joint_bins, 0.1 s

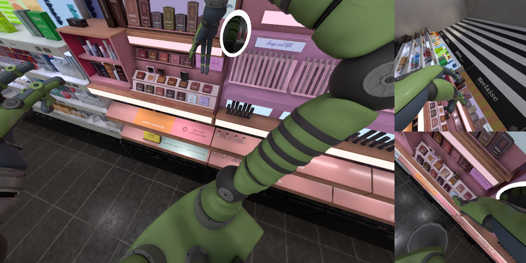R joints -11 -14 -1 89 -24 103 47, 341 -337 306, -36 39 -85, 62 -58 -53, 0, tips 68 108 100, 23 118 142, 6 119 144. L joints -44 -30 6 146 34 -31 45, 351 13 380, 37 -92 16, -91 -39 -13, 9, tips 17 -43 146, 23 -110 144, 5 -23 96. Torso joints 537. Camera 29 -48 513, 48 -39 -79, -64 -77 0

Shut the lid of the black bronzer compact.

128 128 128 128 128 127 128 1 128 128 128 128 128 128 128 128 128 128 129 128 128 128 126 129 17 128 128 128 128 128 128 128 128 128 128
